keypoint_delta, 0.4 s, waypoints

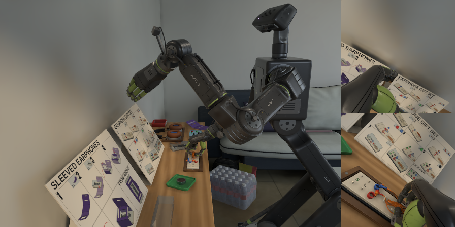R 95 551 1254, -26 97 2, -96 -26 4, 2, tips 17 34 106, 18 58 108, 7 44 64, -10 42 57, -22 41 52. L -101 134 953, -13 48 87, 87 -36 33, 96, tips 15 12 123, 21 -106 124, 4 -106 125, -13 -107 122, -28 -104 102. Base. Camera 567, -1 25 97, 100 3 0

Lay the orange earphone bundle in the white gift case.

R503503499489497502498498501t500502499i501495497m500500500r500500500l500500500 L500500500501500499501499499 B500500500
